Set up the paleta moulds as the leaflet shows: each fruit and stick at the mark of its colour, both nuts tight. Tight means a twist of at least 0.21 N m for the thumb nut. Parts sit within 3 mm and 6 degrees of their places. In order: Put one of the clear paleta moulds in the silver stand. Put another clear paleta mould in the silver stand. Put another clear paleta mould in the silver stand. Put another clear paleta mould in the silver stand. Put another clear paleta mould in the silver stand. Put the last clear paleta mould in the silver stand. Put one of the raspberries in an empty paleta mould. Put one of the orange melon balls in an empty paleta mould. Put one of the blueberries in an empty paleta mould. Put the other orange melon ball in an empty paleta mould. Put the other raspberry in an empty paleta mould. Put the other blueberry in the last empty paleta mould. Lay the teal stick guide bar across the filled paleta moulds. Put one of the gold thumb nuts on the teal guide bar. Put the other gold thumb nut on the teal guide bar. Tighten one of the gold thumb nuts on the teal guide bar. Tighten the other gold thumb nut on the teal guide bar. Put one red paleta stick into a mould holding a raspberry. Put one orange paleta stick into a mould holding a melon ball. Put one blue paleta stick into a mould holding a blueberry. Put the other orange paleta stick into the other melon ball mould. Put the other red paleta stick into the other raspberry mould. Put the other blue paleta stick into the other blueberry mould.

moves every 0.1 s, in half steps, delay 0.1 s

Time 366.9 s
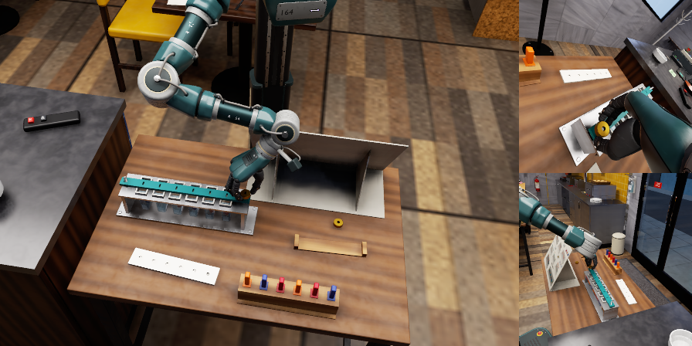C549 R497736450499600500407499462026t515526625i524567625m507567626r490542556l478542551e443673480

R500408470499488498500t500493500r500498506l501498505e483438476
R501420468499490498500l500499504e486442477
R501448474499494498500i500502500l501498504
R502476487r500500502l501498503
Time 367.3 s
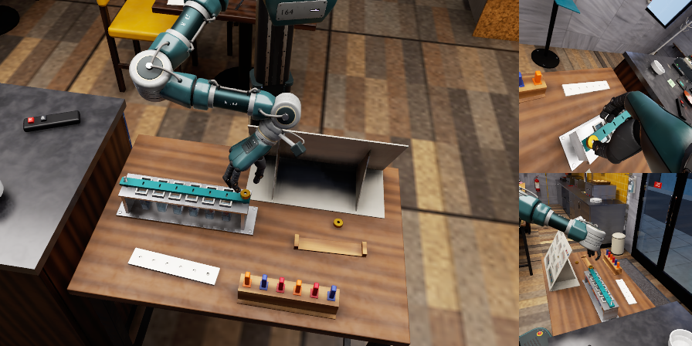C549 R497720444501600499410500456041t515519624i524575625m507576626r490540562l478540555e441663476

Rr500500502l501499503
Rr500500502
Rr500500502
Rr500500502l500500501
R504500501500498500500l500500501
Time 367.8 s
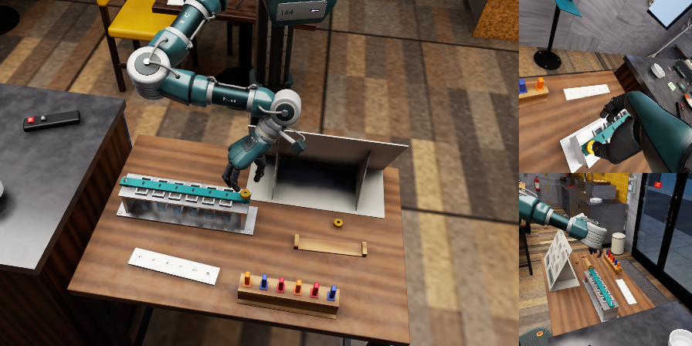C549 R497718443501600498410500456042t515519624i524575625m507576626r490540565l479539558e441663476

R511502494499496498500r500500501
R519506487496494495500
R527512480493492492500
R536516470492488490500e510496492
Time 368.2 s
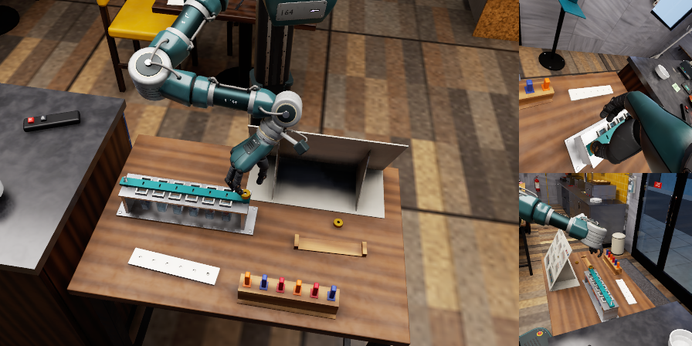C549 R500720440504600496412502452042t515519624i524575625m507576626r490540566l479539559e442663476

R546516463491482486500e514496491
R556516455486478484500e516498490
R564518452485474482500e520504491
R572516445483470483500e523500488
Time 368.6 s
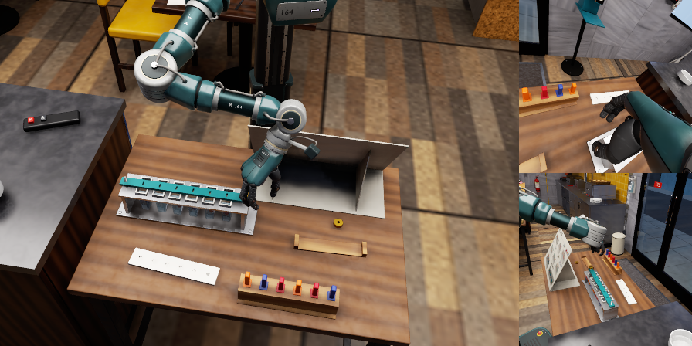C549 R512724431516598490420507440042t515519624i524575625m507576626r490540566l479539559e446663474

R581514440481466481500e527500486
R589510439477460483500e529500486
R598506440475454483500e531500487
R603502444473448484500e533500486
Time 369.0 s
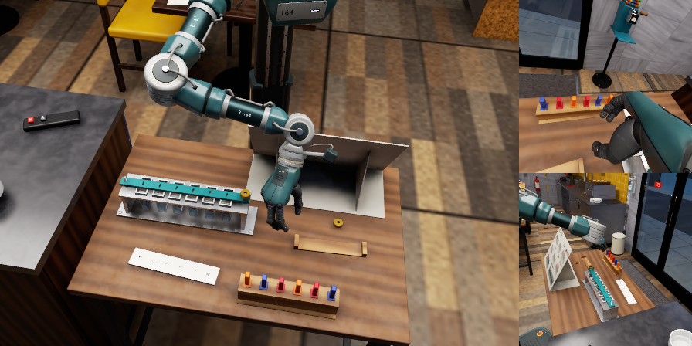C549 R527726419528594484437506423042t515519624i524575625m507576626r490540566l479539559e451663471

R607496449471444485500e535498485
R611494459470440487500e537498485
R614490468468436492500e540498486
R612490482466432495500e542498487
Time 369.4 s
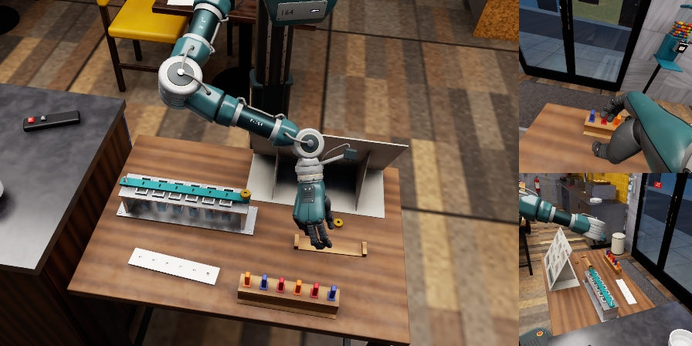C549 R552725408545587481478490403042t515519624i524575625m507576626r490540566l479539559e460662467

R611490495468430499500e544494487
R605494510469426502500e543496489
R597500523468424505500e545496488
R583508532469424509500
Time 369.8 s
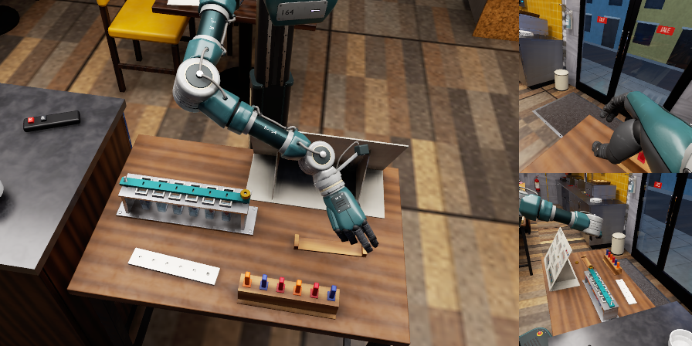C549 R572724408552584486521472406042t515519624i524575625m507576626r490540566l479539559e467661465

R569516539471424514500
R551526543472424518500
R535532545473426520500
R516538545474428524500
